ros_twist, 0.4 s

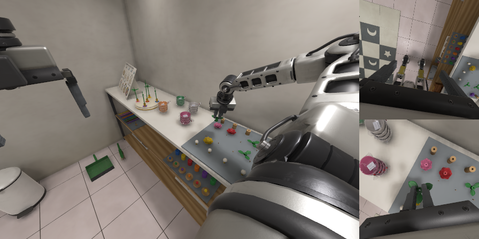R 342 -592 147, 22 -26 -94, -75 -66 0, 15. L 403 -14 370, 0 0 -100, 0 -100 0, 110. Base. Head -45 35. Camera 102 -62 503, 58 -58 -57, -71 -71 0

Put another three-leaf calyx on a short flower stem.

right_twist: {linear: {x: 0.105, y: 0.011, z: 0.078}, angular: {x: 0.00, y: 0.00, z: -0.04}}
right_gripper: {position: 0.000}
left_twist: {linear: {x: 0.000, y: 0.000, z: 0.000}, angular: {x: 0.00, y: 0.00, z: 0.00}}
left_gripper: {position: 0.110}
cmd_vel: {linear: {x: 0.000, y: 0.000}, angular: {z: 0.000}}
head: {pan: 0.00, tilt: 0.00}
